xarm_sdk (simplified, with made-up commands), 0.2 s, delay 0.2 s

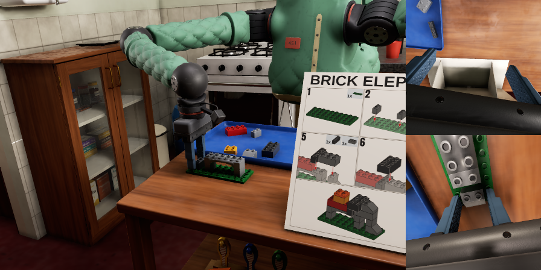R 827 -6 25, 0 0 -100, 99 13 0, 39. L 581 468 319, 0 0 -100, 0 100 0, 110. Camera 1479 537 400, -74 -58 -34, -60 80 -7
right.set_servo_cartesian([827.0, -6.1, 24.8, -180.0, -0.1, 97.6])
right.set_gripper_position(304)
left.set_servo_cartesian([580.7, 468.2, 319.1, -180.0, -0.1, -180.0])
left.set_gripper_position(850)

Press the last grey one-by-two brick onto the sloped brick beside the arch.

right.set_servo_cartesian([826.6, -5.5, 32.1, -179.9, -0.1, 97.6])
left.set_servo_cartesian([580.8, 468.1, 318.7, -179.9, -0.2, -180.0])
